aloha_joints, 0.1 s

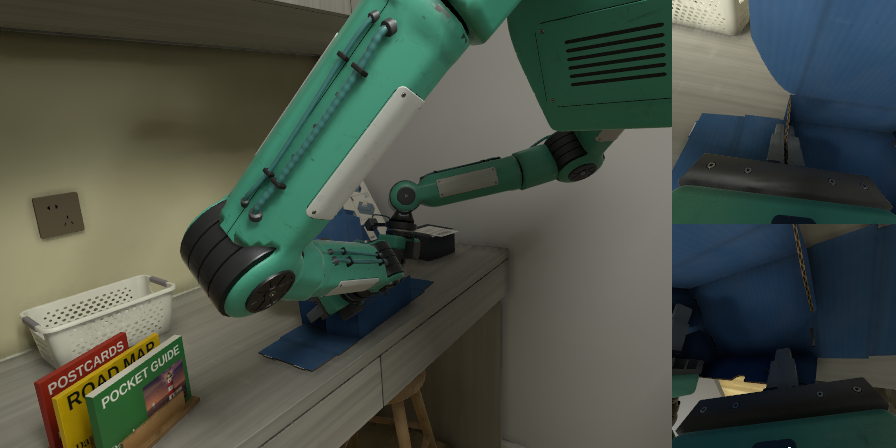R joints 41 23 -69 81 62 -71 34, 544 -47 38, -7 30 -95, 23 -92 -31, 0. L joints 34 29 -82 92 -15 -71 98, 582 142 33, 77 16 -62, 20 -98 0, 2. Torso joints 782. Base. Camera -140 622 412, 78 -59 -22, -62 -78 -8
[0.598, 0.504, -1.434, 1.604, -0.265, -1.244, 1.702, 0.02, 0.719, 0.399, -1.196, 1.406, 1.074, -1.234, 0.600, 0.00, 0.782, 0.000, 0.000, 0.000]

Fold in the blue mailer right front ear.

[0.592, 0.499, -1.439, 1.589, -0.279, -1.241, 1.713, 0.00, 0.779, 0.385, -1.200, 1.336, 1.065, -1.288, 0.573, 0.00, 0.781, 0.000, 0.000, 0.000]
